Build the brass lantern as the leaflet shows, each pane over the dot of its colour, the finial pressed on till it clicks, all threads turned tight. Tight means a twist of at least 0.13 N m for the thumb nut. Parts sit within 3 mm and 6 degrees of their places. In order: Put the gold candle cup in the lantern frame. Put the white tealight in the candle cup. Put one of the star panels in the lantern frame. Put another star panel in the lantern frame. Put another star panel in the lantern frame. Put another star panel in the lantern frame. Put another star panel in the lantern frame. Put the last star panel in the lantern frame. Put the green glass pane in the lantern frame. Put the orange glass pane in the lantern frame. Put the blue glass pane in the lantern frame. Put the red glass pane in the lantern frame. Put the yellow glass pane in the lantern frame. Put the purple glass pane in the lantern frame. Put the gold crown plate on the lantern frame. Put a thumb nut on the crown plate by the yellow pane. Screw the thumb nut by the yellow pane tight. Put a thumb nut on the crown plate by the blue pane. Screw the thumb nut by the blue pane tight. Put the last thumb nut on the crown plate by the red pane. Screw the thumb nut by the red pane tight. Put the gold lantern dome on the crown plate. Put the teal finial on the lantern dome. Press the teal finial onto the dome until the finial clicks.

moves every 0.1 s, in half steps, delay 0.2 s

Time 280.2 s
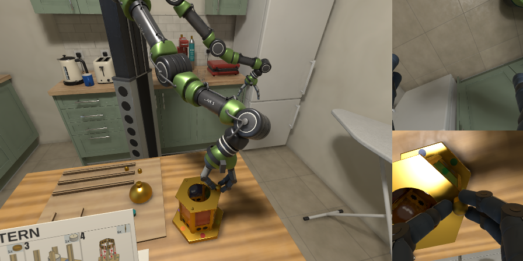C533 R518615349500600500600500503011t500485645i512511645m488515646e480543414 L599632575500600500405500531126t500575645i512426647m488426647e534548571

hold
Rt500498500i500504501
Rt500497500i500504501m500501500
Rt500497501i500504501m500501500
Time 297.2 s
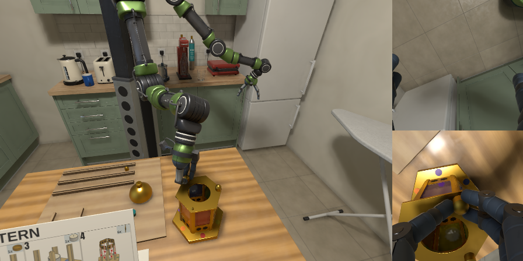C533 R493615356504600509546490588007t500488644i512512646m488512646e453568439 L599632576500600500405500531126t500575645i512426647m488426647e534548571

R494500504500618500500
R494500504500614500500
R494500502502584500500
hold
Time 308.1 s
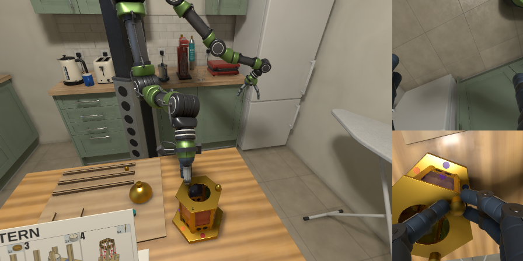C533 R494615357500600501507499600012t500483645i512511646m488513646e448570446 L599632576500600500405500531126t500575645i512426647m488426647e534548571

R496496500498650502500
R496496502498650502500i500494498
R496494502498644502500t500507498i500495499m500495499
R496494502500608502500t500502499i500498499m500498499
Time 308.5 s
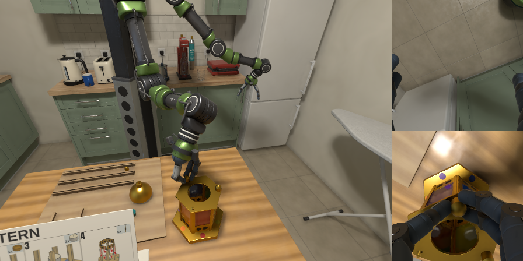C533 R493615357501600501578499563008t500486644i512509645m488512645e456567438 L599632575500600500405500531126t500575645i512426647m488426647e534548571

R496496500500556502500t500499500i500501500m500501500
R496496500500480500500t500498500i500502500m500502500
R498498500500418500500t500497500i500502500m500502500
R498498500500374500500
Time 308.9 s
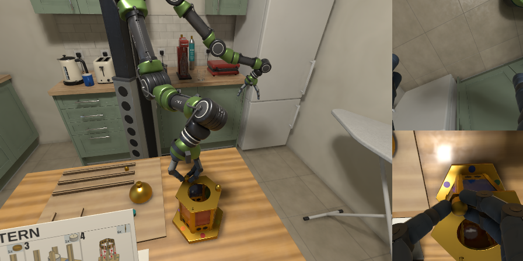C533 R493615357500600500597500526011t500484644i512511646m488514646e459564432 L599632575500600500405500531126t500575645i512426647m488426647e534548571

R500498500500354500500t500499500m500501499
R500498500498348500500t500501500i500500499
R500498498498346500500t500501501i500498500m500498501
R500498498498346498500t500502502i500498501m500499502
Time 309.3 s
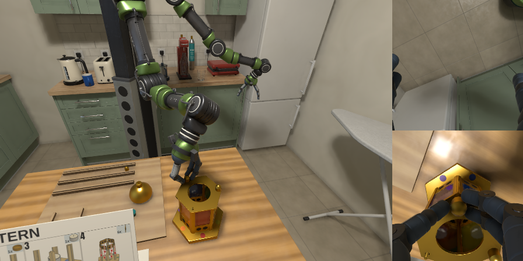C533 R493615357500600502555499583014t500483644i512513646m488515645e453568441 L599632576500600500405500531126t500575645i512426647m488426647e534548571

R500498498498356498500t500497501m500498501
R498498498496396498500i500501500m500496500
R498498498496450498500t500505498i500498499m500497499
R496498500498524500500t500511496i500494497m500495497
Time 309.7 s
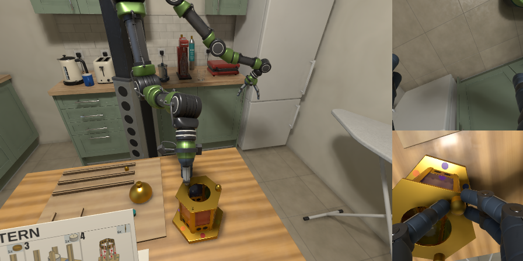C533 R494615357500600502487498599014t500482646i512512647m488514647e447570446 L599632576500600500405500531126t500575645i512426647m488426647e534548571

R496498502500584500500t500514495i500491496m500493496
R496498502500626500500t500508497i500493497m500494497
R496496502498644500500i500495499m500496499
R496496502498650502500t500508497i500495498m500495498
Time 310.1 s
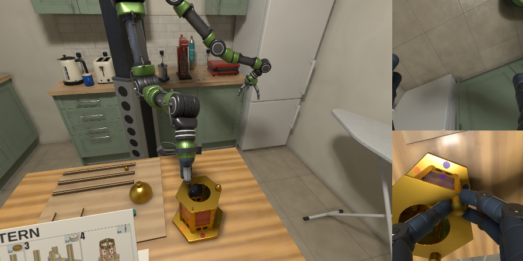C533 R494615357500600501507499600008t500485644i512510645m488511645e448570446 L599632575500600500405500531126t500575645i512426647m488426647e534548571

R496496502498652502500t500510497i500494498m500494498
R496496502498652502500t500510496i500493497
R496496502498644502500t500508497i500495498m500495498
R496496502500606502500t500502499i500498499m500498499
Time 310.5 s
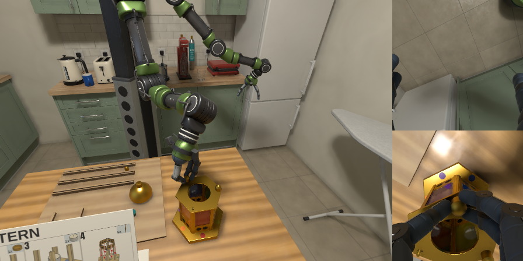C533 R493615357501600501578499563008t500486644i512510646m488511645e456567438 L599632575500600500405500531126t500575645i512426647m488426647e534548571

R496496502500556502500t500499500i500501500m500501500
R496496502500480502500t500497500i500502500m500502500
R498498500500418500500t500496500i500503500m500503500
R498498500500374500500
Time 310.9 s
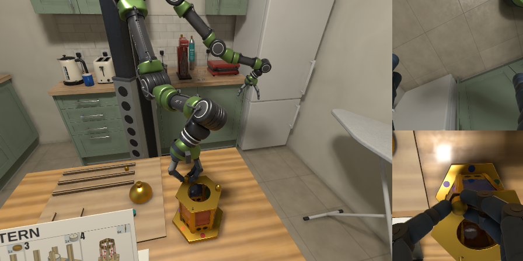C533 R493615357500600500597500526011t500484644i512512646m488513646e459564432 L599632575500600500405500531126t500575645i512426647m488426647e534548571

R498498500500354500500t500499500
R498498500498348500500t500501500i500501500m500502500
R500498498498348500500t500501501i500497501m500498501
R500498498498348500500t500502501
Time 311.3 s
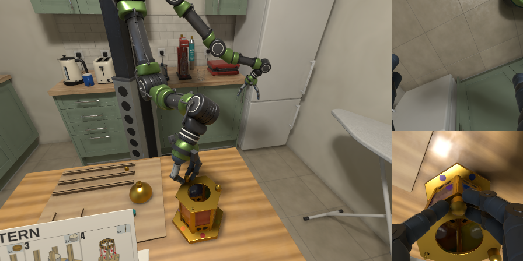C533 R493615357500600501563499577016t500482644i512514646m488515646e455567439 L599632576500600500405500531126t500575645i512426647m488426647e534548571

R500498498496356498500t500503501m500497501
R498498498496396498500t500499500i500499500m500499500
R498498498496450498500t500504498i500496498m500497499
R496498500498524500500t500508496i500492496m500494497
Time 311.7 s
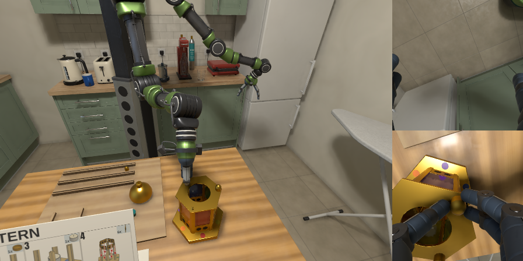C533 R494615357500600501481499598013t500483645i512512647m488513647e446571447 L599632576500600500405500531126t500575645i512426647m488426647e534548571

R496498502500584500500t500513495i500488495m500490496
R496498502500626500500t500511496i500490496
R496496502498644500500i500492497
R496496502498650502500
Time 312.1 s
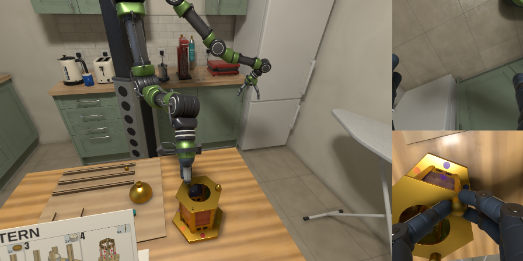C533 R494615357500600501507499600008t500485644i512509645m488511645e448570446 L599632575500600500405500531126t500575645i512426647m488426647e534548571

R496496502498650502500
R496496502498650502500
R496496502498644502500t500508497i500494498m500494498
R496496502500606502500t500503499i500498499m500498499
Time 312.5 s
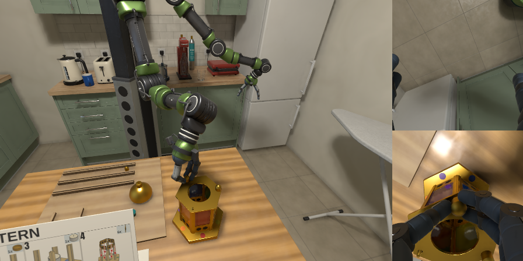C533 R493615357501600501571499571008t500486644i512509646m488511646e454568440 L599632575500600500405500531126t500575645i512426647m488426647e534548571

R496496502500564502500t500499500i500501500m500501500
Rt500498500i500502500m500502500
Rt500496500i500502500m500502500
Ri500502499
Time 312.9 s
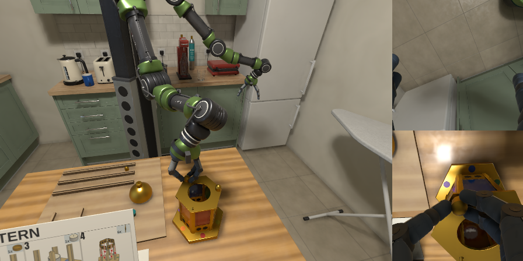C533 R493615357500600500598500521011t500484644i512511646m488514646e460563431 L599632575500600500405500531126t500575645i512426647m488426647e534548571

Rt500499500m500501499
R498498500t500501500
Ri500501500
R498498500500476500500
R498498500500432500500
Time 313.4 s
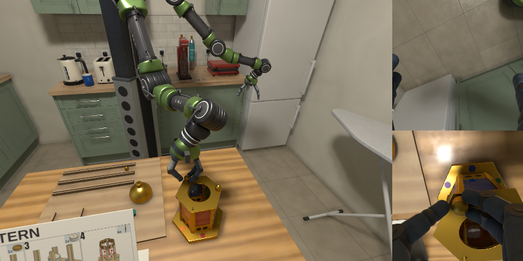C533 R493615357500600500598500520015t500482644i512513645m488515646e460563431 L599632576500600500405500531126t500575645i512426647m488426647e534548571

R500498500500388498500
R500498500500360500500
R498498500498350500500t500499501i500504501m500502501
R498498500498348500500
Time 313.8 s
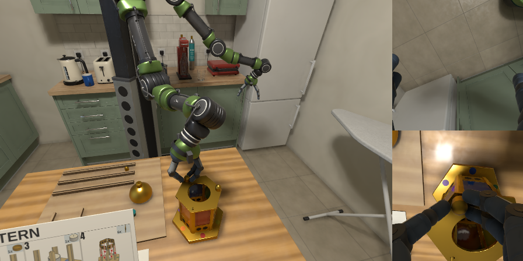C533 R493615357501600501584499554015t500483644i512514646m488515645e456566437 L599632575500600500405500531126t500575645i512426647m488426647e534548571

R498498500498348500500t500502501i500497501m500497501
R500498498498348498500t500503501i500496501
R500498496496374498500t500504500i500495500m500496500
R500498496496420498500t500501500i500499500m500499500
